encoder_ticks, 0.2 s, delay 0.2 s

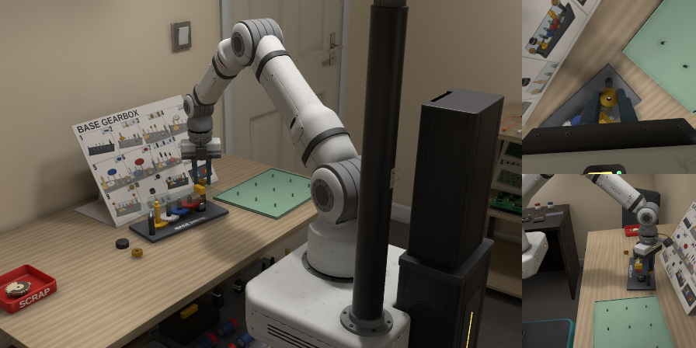R joints 20 49 82 0 49 26, 652 -215 847, 0 0 -100, -71 -70 0, 25. Torso joints 480. Base. Camera -466 941 1511, 57 -73 -37, -79 -61 0
2275,2606,2979,2049,2610,2338,25,480,0,0,2048

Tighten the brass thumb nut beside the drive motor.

2275,2606,2979,2047,2613,2973,0,480,0,0,2048
